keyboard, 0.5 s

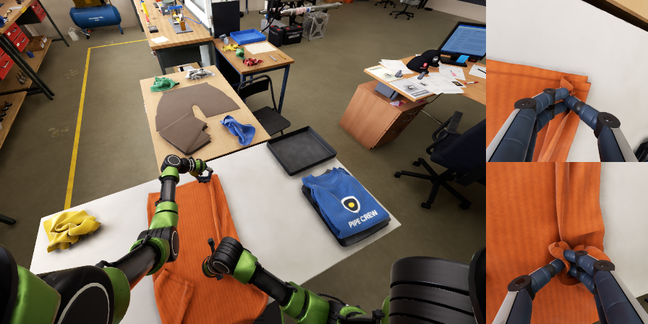R -69 809 139, 17 96 21, 90 -24 36, 0, tips 0 -10 144, 12 3 146, -12 3 146. L -185 828 545, 29 95 13, 82 -32 47, 0, tips 0 5 145, 12 -6 145, -12 -6 146. Base. Head 0 52. Camera 867, 0 79 62, 100 0 0

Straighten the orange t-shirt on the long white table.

R> a5 f12 s2 k1 l1 L> a2 f5 s1
